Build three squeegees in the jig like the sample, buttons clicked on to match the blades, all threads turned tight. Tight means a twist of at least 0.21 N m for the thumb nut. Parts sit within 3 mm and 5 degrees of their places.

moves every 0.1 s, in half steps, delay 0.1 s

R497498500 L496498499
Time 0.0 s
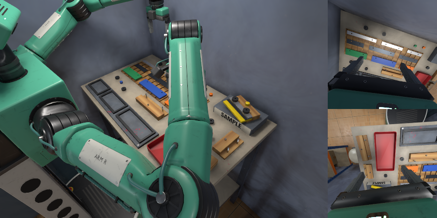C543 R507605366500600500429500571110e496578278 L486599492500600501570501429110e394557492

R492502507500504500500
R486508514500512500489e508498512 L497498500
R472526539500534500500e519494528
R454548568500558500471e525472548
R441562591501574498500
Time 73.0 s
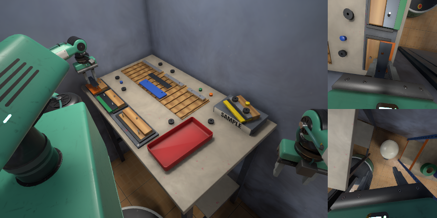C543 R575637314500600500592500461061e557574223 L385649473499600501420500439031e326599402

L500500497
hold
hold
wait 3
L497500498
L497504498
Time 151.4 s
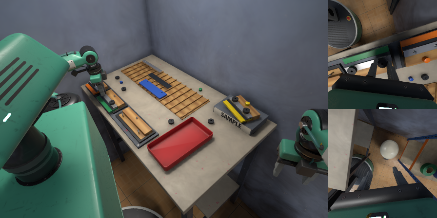C543 R575637314500600500592500461061e557575223 L406652449500600501483499599027e326601402

hold
hold
L498498499
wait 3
L498500499500548500504
L498502499500596500500e502500504
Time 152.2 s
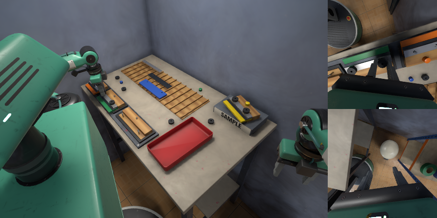C543 R575637314500600500592500461061e557575223 L406652449500600501497499600027e326600402

L498504499500614500500
L498504499500618500500e500504503
L498504499500618500500
L498504499500618500500e500502503
L498504499500618500500e500504503
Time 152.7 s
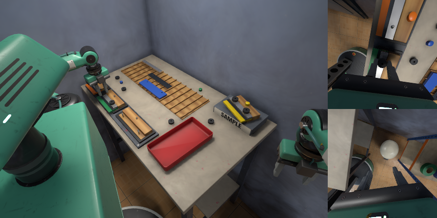C543 R575637314500600500592500461061e557575223 L406652449500600501587500549027e326600402

L498504499500616500500e502504501
L498504499500616500500e500500503
L498504499500618500500e500500503
L498504499500618500500e500500503
L498504499500618500500e500500503
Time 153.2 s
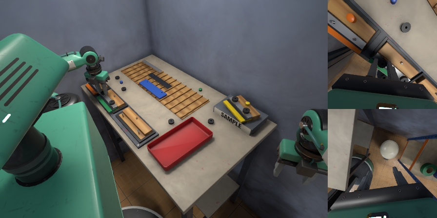C543 R575637314500600500592500461061e557575223 L406652449500600501584501445027e326601402

L498504499500618500500e502500501
L498504499500616500500e500502503
L498504499500616500500e503504502
L498504499500618500500
L498504499500618500500e503498502
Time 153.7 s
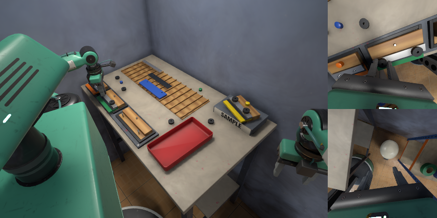C543 R575637314500600500592500461061e557574223 L406653449500600501490501401027e326600402

L500504497500618500500e502502504
L500504497500618500500e503502502
L500504497500618500500e502500504
L500504497500618500500e503502502
L500504497500618500500e502502504
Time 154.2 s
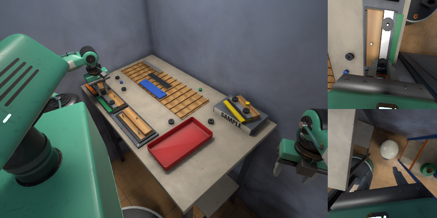C543 R575637314500600500592500461061e557575223 L406653449500600501407500464027e326601402

L500504497500618500500e502502501
L500504497500616500500
L498504499500616500500e500498503
L498504499500602500510
L498504499500520500506e500502503
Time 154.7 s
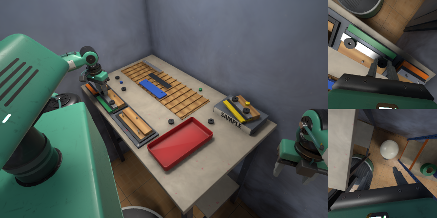C543 R575638314500600500592500461061e557575223 L406653449500600501422499563037e326601402

L498502499500434500500e502504501
L498498496500392500503e500502503
L498496496500384500500e502502501
L500494497500384500500
L500494497500384500500e502494504
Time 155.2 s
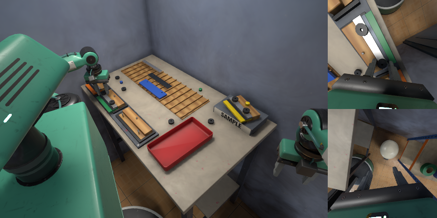C543 R575637314500600500592500461061e557574223 L406653449500600501402500480036e326601402

L500496497500384500500e502500504
L500496497500384500500e503502502
L498498499500384500500e502498504
L498498499500384500500e502498504
L498498496500384500500e502498504
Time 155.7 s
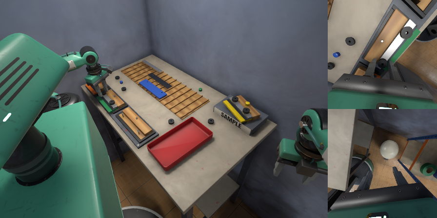C543 R575637314500600500592500461061e557575223 L406653449500600501473501404036e326601402

L500498497500384500500e502500504
L498498499500384500500e502500504
L498498499500384500500e502500504
L500498497500384500500e502498504
L500498497500384500500e502498504
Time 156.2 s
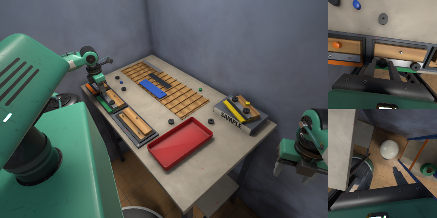C543 R575637314500600500592500461061e557575223 L406653449500600501565501424036e326601402

L498498496500384500500e500500503
L498498496500384500500
L498498499500384500500e500498503
L498498499500392500500
L500498497500432500500e500502503
